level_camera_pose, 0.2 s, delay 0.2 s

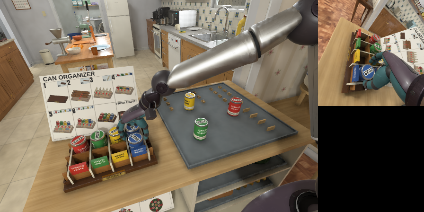R -109 414 414, 0 100 -1, -99 0 11, 63, tips 15 8 124, 24 86 126, 6 86 125, -10 40 63, -22 39 57. Base. Camera 528, -3 57 82, 100 5 0
R473603354500600499401500511063t500500500i500500500m500500500r500500500l500500500 B500500500

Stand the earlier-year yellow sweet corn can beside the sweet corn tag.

R487596370500600499402500520069t500497500i500503500m500503500r500500503l500500502
